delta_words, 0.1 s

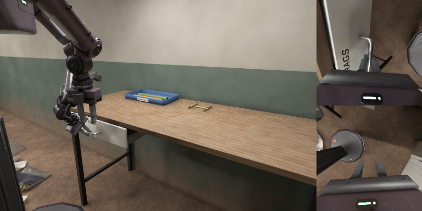R -264 251 659, 2 100 5, 97 0 -24, 36. L -402 454 980, 35 78 52, -43 63 -65, 12. Base. Camera 1202, 0 28 96, 100 0 0

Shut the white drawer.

R right 1 L right 7 up 1 away 10 tipaway 1 tipright 1 close 12
